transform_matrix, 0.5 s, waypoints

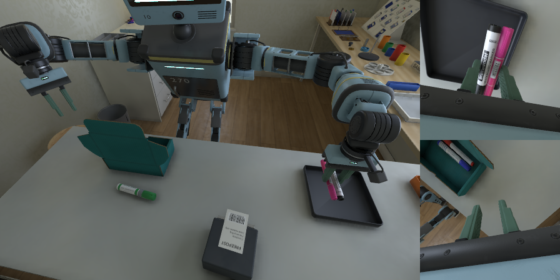R 523 -306 985, 17 25 -95, 82 -58 -1, 30. L 552 557 850, 0 0 -100, 3 -100 0, 33. Base. Camera 945 262 1359, -69 -14 -71, -18 98 -2
right matrix: 0.552 0.817 0.166 0.523 0.779 -0.576 0.248 -0.306 0.298 -0.007 -0.954 0.985; gripper: 0.030
left matrix: 1.000 0.027 -0.001 0.552 0.027 -1.000 -0.005 0.557 -0.001 0.005 -1.000 0.850; gripper: 0.033
base: 0.000 0.000 0.000

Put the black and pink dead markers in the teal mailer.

right matrix: 0.551 0.817 0.168 0.523 0.779 -0.576 0.248 -0.306 0.300 -0.006 -0.954 0.986
left matrix: 0.984 -0.175 0.016 0.508 -0.175 -0.985 -0.004 0.481 0.016 0.001 -1.000 0.930; gripper: 0.000
